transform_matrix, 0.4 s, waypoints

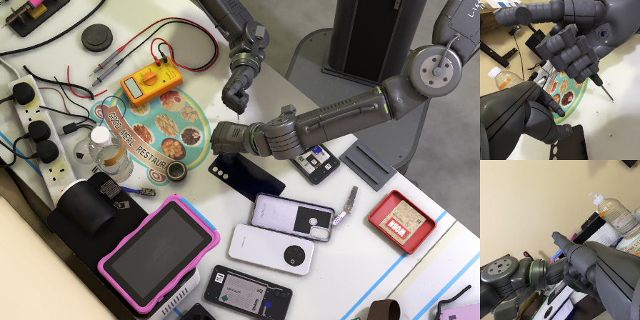R 453 -161 122, 64 77 8, 75 -64 15, 0, tips 59 78 67, 19 36 49, 5 34 43, -10 33 39, -23 30 41. L 501 -205 38, 0 -21 -98, 0 98 -21, 6, tips 13 -26 104, 13 -53 105, 6 -37 63, -8 -34 55, -18 -33 50. Base. Camera 1045 67 1380, -36 -16 -92, -34 94 -3
right matrix: -0.170 0.750 0.639 0.453 0.036 -0.643 0.765 -0.161 0.985 0.154 0.082 0.122; gripper: 0.000; thumb: 0.059 0.078 0.067; index: 0.019 0.036 0.049; middle: 0.005 0.034 0.043; ring: -0.010 0.033 0.039; little: -0.023 0.030 0.041
left matrix: -1.000 -0.002 0.001 0.501 -0.002 0.977 -0.212 -0.205 -0.001 -0.212 -0.977 0.038; gripper: 0.006; thumb: 0.013 -0.026 0.104; index: 0.013 -0.053 0.105; middle: 0.006 -0.037 0.063; ring: -0.008 -0.034 0.055; little: -0.018 -0.033 0.050
base: 0.000 0.000 0.000

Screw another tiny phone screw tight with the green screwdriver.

right matrix: -0.169 0.750 0.640 0.453 0.039 -0.643 0.765 -0.161 0.985 0.155 0.079 0.128; thumb: 0.054 0.081 0.067; index: 0.019 0.037 0.047; middle: 0.005 0.037 0.044; ring: -0.010 0.035 0.039; little: -0.024 0.031 0.040
left thumb: 0.012 -0.026 0.104; little: -0.017 -0.033 0.050
